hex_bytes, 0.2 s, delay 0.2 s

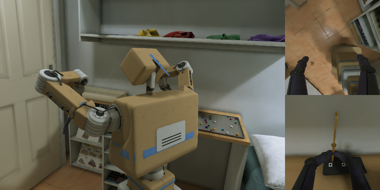R 235 384 1678, 30 53 79, 93 3 -38, 0, tips 0 -7 146, 0 9 146. L -348 489 1037, 0 100 0, 76 0 65, 126, tips 0 75 146, 0 -74 147. Base. Camera 521, 1 25 97, 100 -5 0

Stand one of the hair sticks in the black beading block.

7D9802812800800800FFF800800800800800800800800800800800800000800800800800800800800800800
